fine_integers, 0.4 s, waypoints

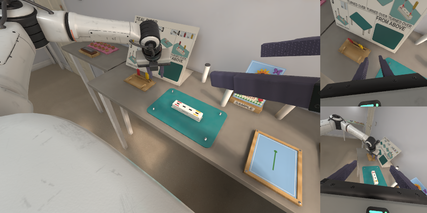R 395 52 347, 35 84 -42, 93 -34 10, 128. L 570 390 101, 44 26 -86, 60 -80 7, 40. Base. Camera 134 47 462, 55 41 -73, 59 -81 0
39472,5152,34710,-18179,-13582,-12506,12800,56956,38955,10069,-27730,-9587,-7912,4033,0,0,0

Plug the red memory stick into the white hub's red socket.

39480,5155,34703,-18192,-13582,-12511,12800,59168,50830,11095,-29139,-2801,-10885,4033,-12,-11,-1
